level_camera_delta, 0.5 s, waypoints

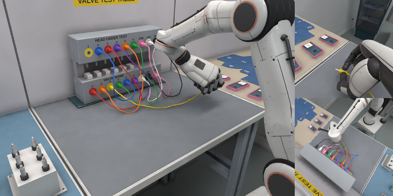R 266 421 925, 26 87 42, 85 0 -53, 0, tips 25 51 154, 26 80 156, 9 63 90, -14 59 80, -31 59 73. Base. Camera 1312, 1 45 89, 100 -1 0

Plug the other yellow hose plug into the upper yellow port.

R487411391492488511500t501507497i501494498m500501499r500502499l501500500 B500500500
